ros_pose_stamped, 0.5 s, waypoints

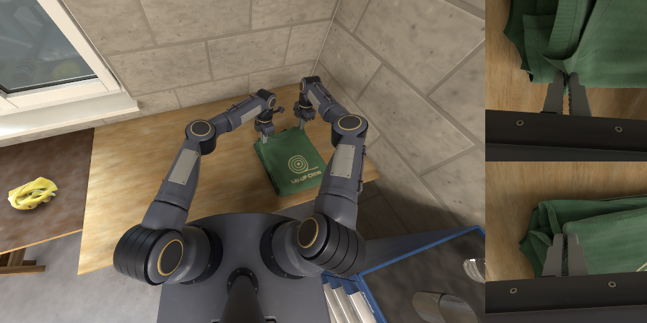R 633 -332 861, -18 -6 -98, -92 -34 19, 4. L 555 -132 861, -18 -6 -98, -92 -34 19, 6. Base. Head -2 61. Camera 40 -4 1579, 48 -2 -88, -4 -100 0
right_pose: {position: {x: 0.6329, y: -0.3318, z: 0.8606}, orientation: {x: 0.816, y: -0.570, z: -0.057, w: 0.079}}
right_gripper: {position: 0.0038}
left_pose: {position: {x: 0.5550, y: -0.1318, z: 0.8613}, orientation: {x: 0.816, y: -0.570, z: -0.057, w: 0.076}}
left_gripper: {position: 0.0061}
base: {forward: 0.0000, left: 0.0000, turn_left: 0.000}
head: {pan: -0.042, tilt: 1.064}

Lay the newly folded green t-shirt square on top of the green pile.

right_pose: {position: {x: 0.6354, y: -0.3307, z: 0.8623}, orientation: {x: 0.816, y: -0.569, z: -0.061, w: 0.086}}
right_gripper: {position: 0.0054}
left_pose: {position: {x: 0.5579, y: -0.1310, z: 0.8628}, orientation: {x: 0.815, y: -0.570, z: -0.059, w: 0.083}}
left_gripper: {position: 0.0065}
head: {pan: -0.044, tilt: 1.063}
